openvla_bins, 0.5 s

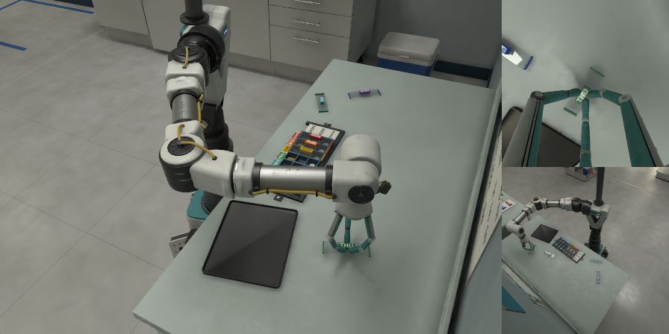R 238 197 1035, 7 74 67, -10 68 -73, 12, tips 0 -17 199, 7 6 199, -9 6 199. Base. Camera 1744, -7 -73 -68

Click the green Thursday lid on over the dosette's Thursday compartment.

106 54 163 129 145 142 0 128 128 128 127 127 128 128 128 128 128 128 128
